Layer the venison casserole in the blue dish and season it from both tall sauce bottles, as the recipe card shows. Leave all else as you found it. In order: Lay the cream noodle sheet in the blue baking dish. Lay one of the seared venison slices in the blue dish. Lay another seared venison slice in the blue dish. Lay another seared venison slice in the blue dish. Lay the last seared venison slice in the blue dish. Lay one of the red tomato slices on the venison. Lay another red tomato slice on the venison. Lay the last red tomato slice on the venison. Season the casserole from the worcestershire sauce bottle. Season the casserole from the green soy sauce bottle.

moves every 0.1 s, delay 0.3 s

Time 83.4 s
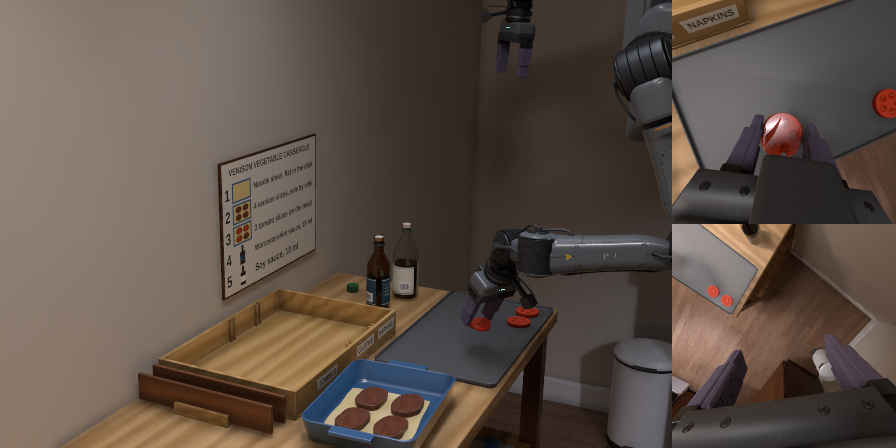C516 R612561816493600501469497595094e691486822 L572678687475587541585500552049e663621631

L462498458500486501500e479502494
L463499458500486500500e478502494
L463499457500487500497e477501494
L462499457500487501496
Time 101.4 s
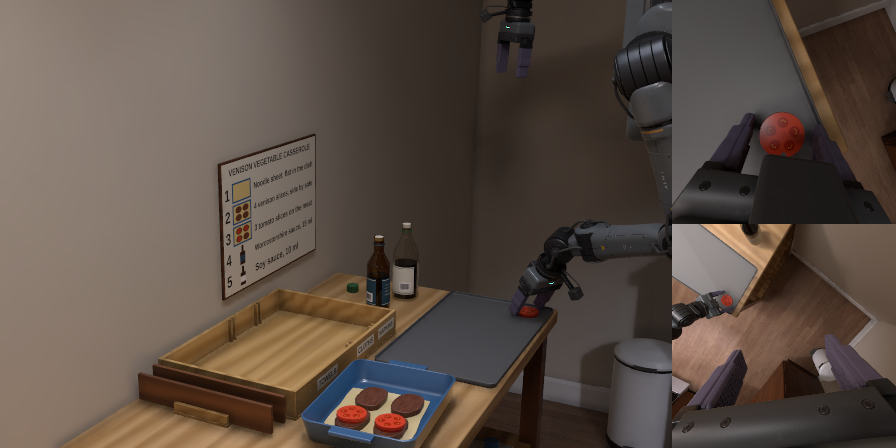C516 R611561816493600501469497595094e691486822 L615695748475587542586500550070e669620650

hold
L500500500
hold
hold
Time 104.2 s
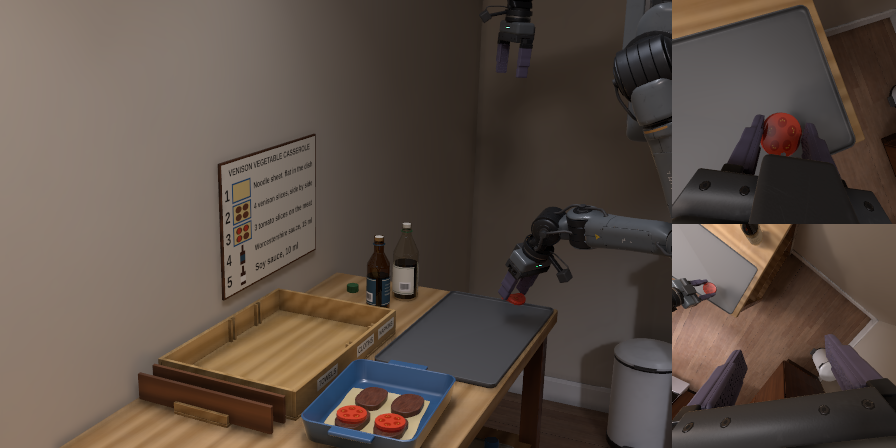C516 R612561816493600501469497595094e691486822 L601680733474587541584500554048e669620639

L464499459500490500500
L465499459500490500500e505499510
L465499459500490501500e502500513
L465500460500490501500
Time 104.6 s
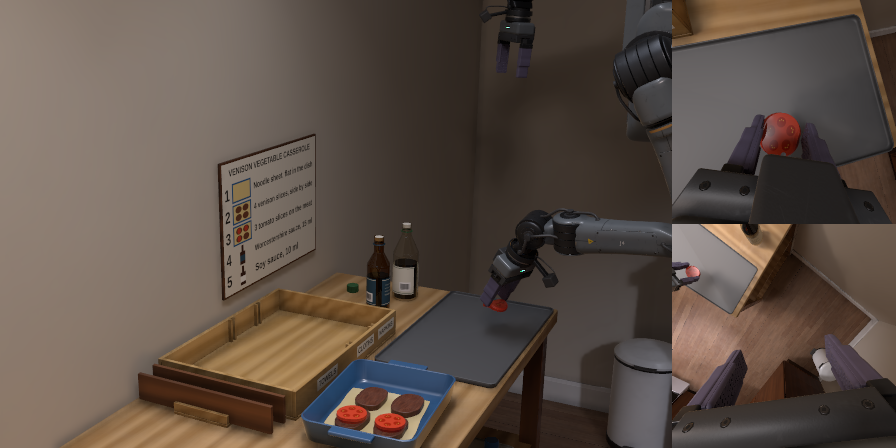C516 R611561816493600501469497595094e691486822 L587678717469587538577499564048e672618637

L464500459500490501500
L464499459500490500500
L465499459500490500500
L465499459500490501500
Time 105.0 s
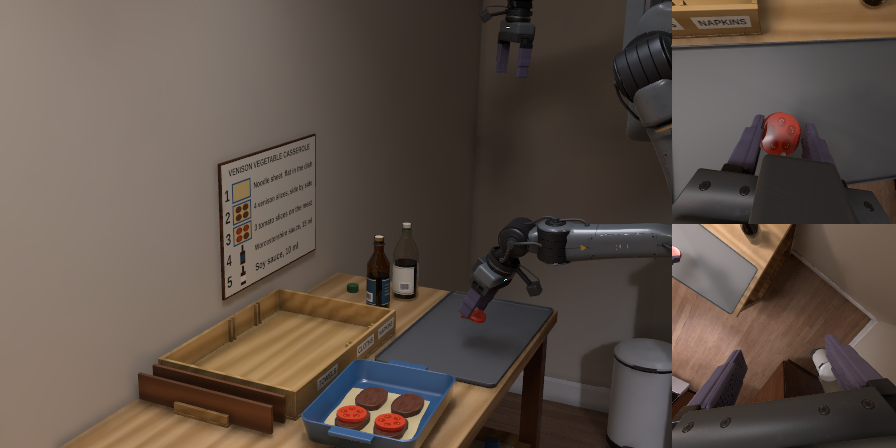C516 R612561816493600501469497595094e691486822 L571678699463587533567500575048e673619642

L465499458500491500500
L465499459500491500500
L464499459500490501500
L465499458500490500500
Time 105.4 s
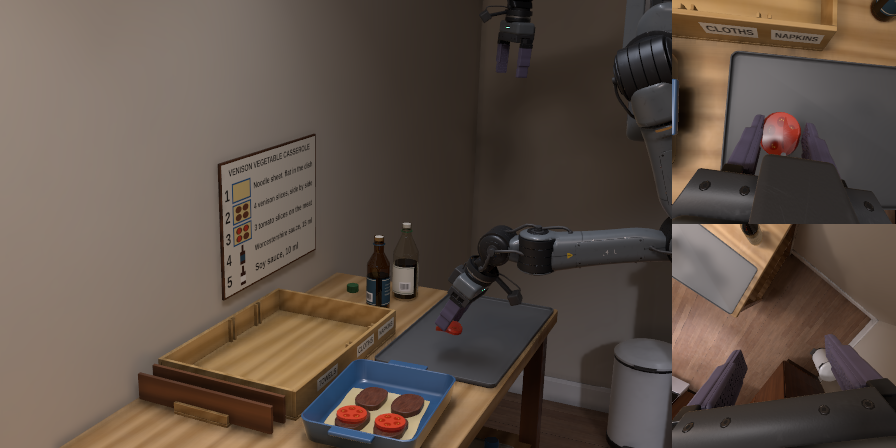C516 R612561816493600501469497595094e691486822 L555678681458587527555500584048e666621648

L465499458500490500500
L465499459500490501500e469504497
L466499458499490500500
L466500459499490500500
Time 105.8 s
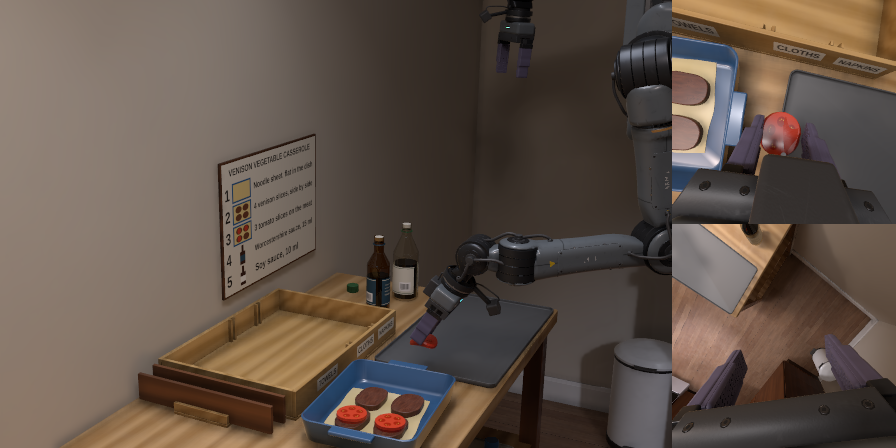C516 R612561816493600501469497595094e691486822 L540677663455587522542499591048e653624650

L466503460500491501500
L472513467500493500500
L478523474500496500500
L486527482
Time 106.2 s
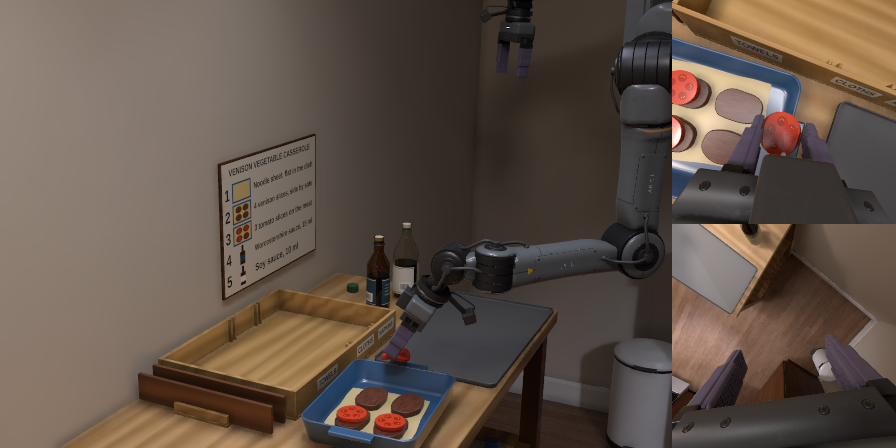C516 R611561816493600501469497595094e691486822 L524677645452586514528500596048e638626647

L492525489
L496519496
L499513498499500500517
L501507500
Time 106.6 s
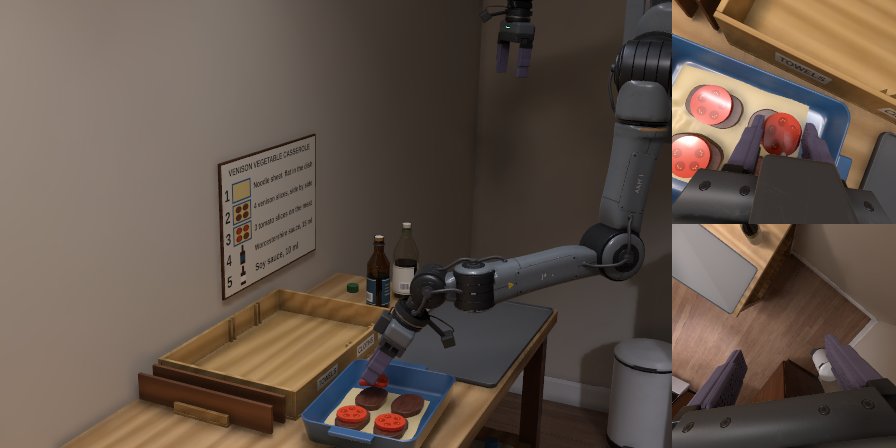C516 R611561816493600501469497595094e691486822 L514686633451586511521499598048e628624641

L501503500
hold
hold
hold
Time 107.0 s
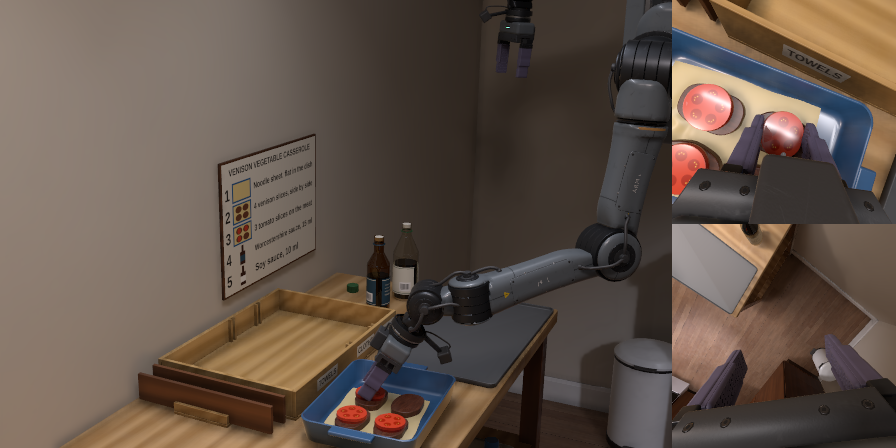C516 R612561816493600501469497595094e691486822 L513692631451586511522500598050e626624639

L500500500
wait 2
L500494502
L501486505
L503475511501500501500
L505467519501501502530
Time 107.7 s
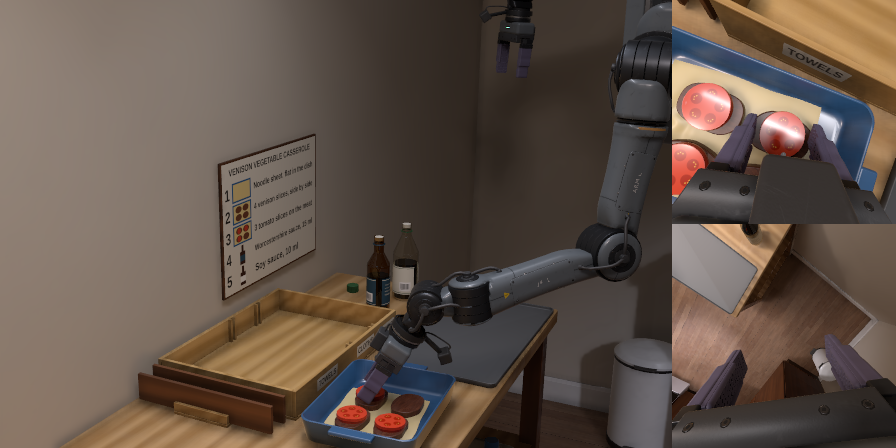C516 R612561816493600501469497595094e691486822 L513692631451586511522500598065e626624639

L507467531502503504500
L510472542504506507500
L512483550505507509500
L513493553505508511500e527500520
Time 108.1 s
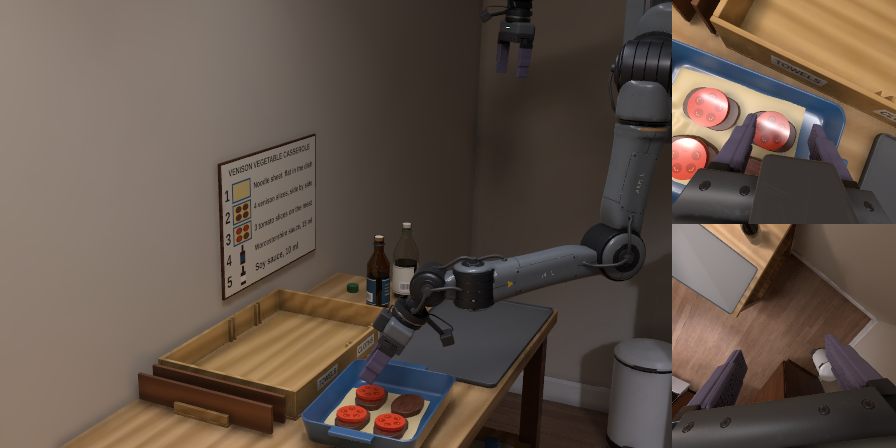C516 R612561816493600501469497595094e691486822 L514682636449585512522500598065e629625642

L513498555506509511500
L514499555506509511500
L513499554506509512500
L514500554506509512500e522498501
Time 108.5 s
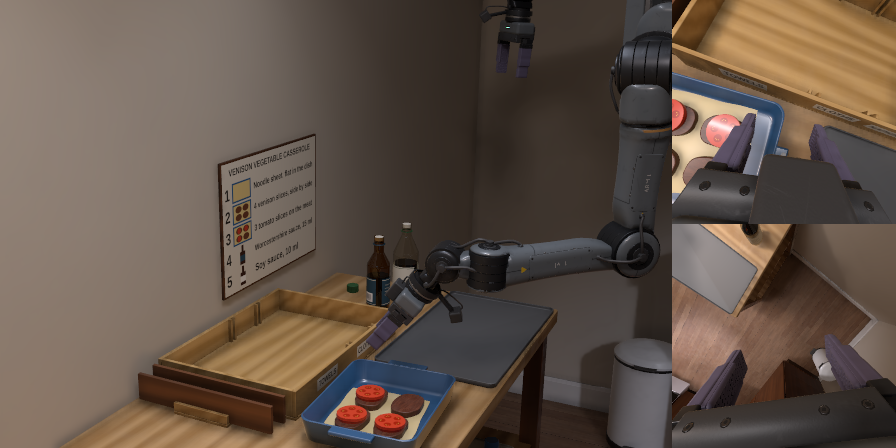C516 R611561816493600501469497595094e691486822 L519673656441577522532497595075e640626651

L514499554505508511500e518499490
L515499553505508511500e514499490
L515499554506509511500e510498501
L515499555506509512500e506499502
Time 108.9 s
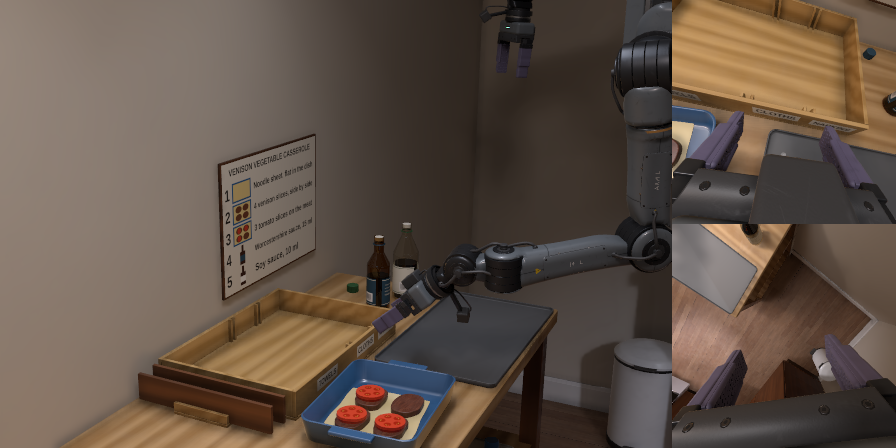C516 R612561816494600501469497595094e691486822 L525673681433564537545495589094e650625655

L514499555506509511500e502500498
L514500553505508510500e499500504
L512501553504506508500e497499514
L511503554503505506500e493499513
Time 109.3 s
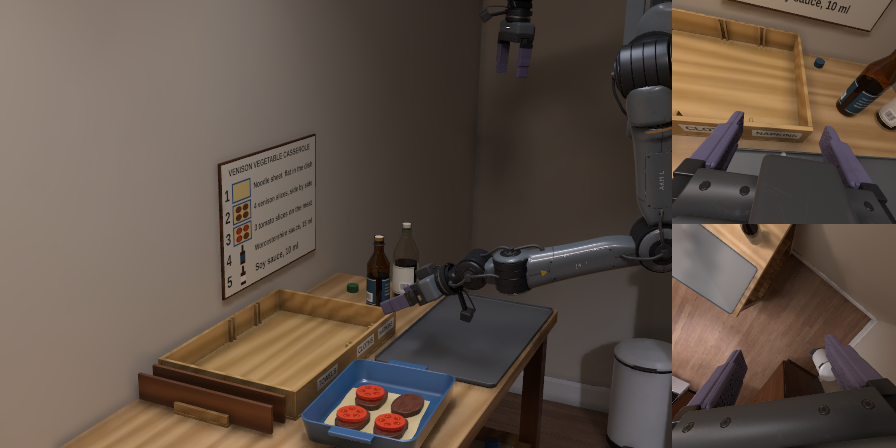C516 R611561816493600501469497595094e691486822 L532672705429548551557497582094e655624654

L509504549502503504500e490500511
L506505542501502502500e488501509
L505504532e489501505
L502502519500500500500e493500503
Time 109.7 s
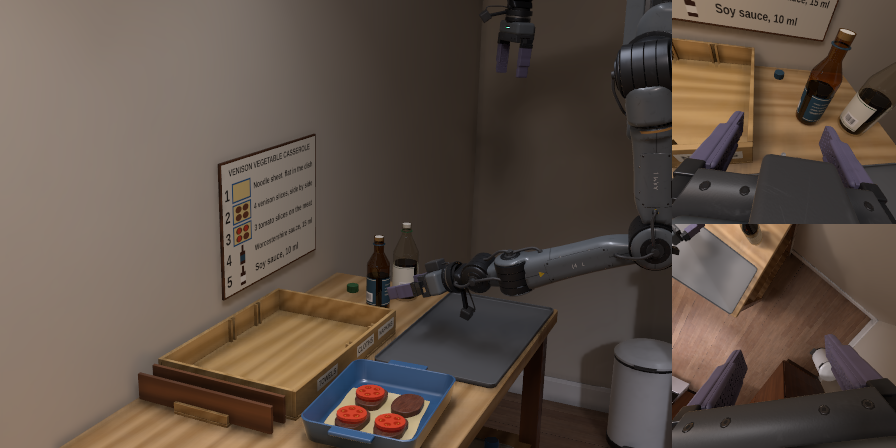C516 R612561816493600501469497595094e691486822 L538673728429536561565499576094e653624658

L501502508
L501501502
hold
hold
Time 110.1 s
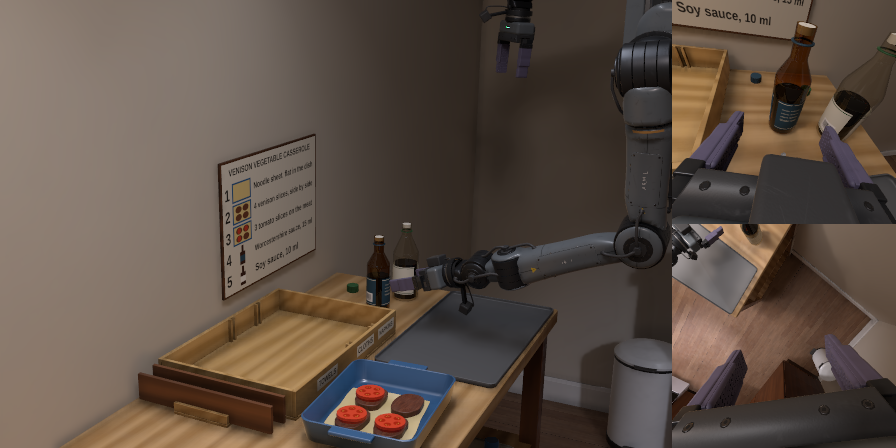C516 R611561816493600501469497595094e691486822 L540675742429534562566500575094e649624661

L496501504
L490502509
L482503516
L476505522
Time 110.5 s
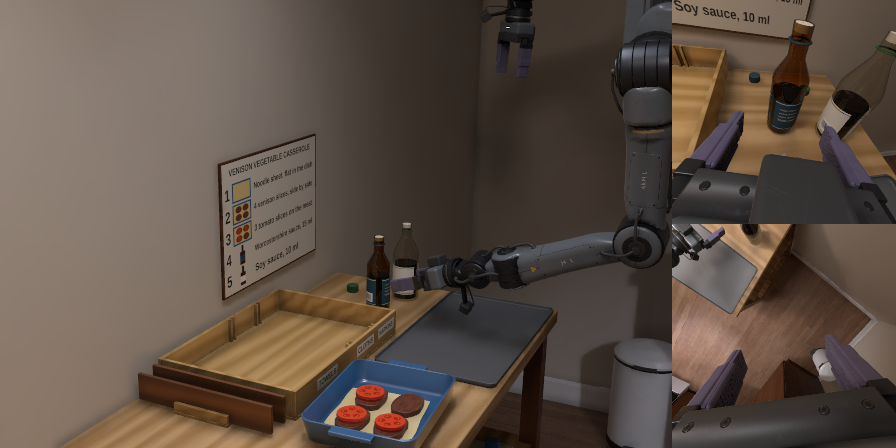C516 R612561816493600501469497595094e691486822 L540675743429534562566500575094e649624661

L473506525e461496515
L473505524e460494513
L477505518
L483503515
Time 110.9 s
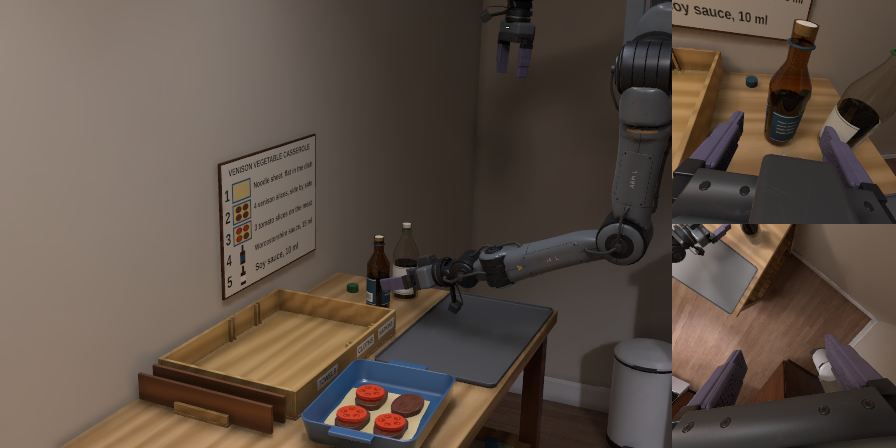C516 R612561816493600501469497595094e691486822 L533677749429534562566500575094e640624666

L488502512
L490501509
hold
L499500501
